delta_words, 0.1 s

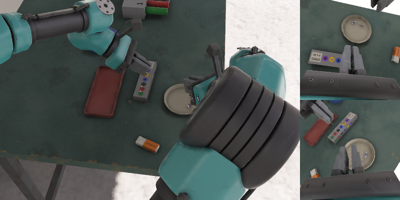R 89 698 600, -53 51 67, 82 11 56, 11. L -38 711 678, 78 60 -17, -19 -3 -98, 4. Camera 804, -2 78 62, 100 3 0

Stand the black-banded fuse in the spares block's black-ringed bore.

R right 21 down 30 near 9 tipnear 7 cw 10 tipright 9 L right 1 down 24 away 3 tipaway 3 ccw 2 tipleft 5 close 4
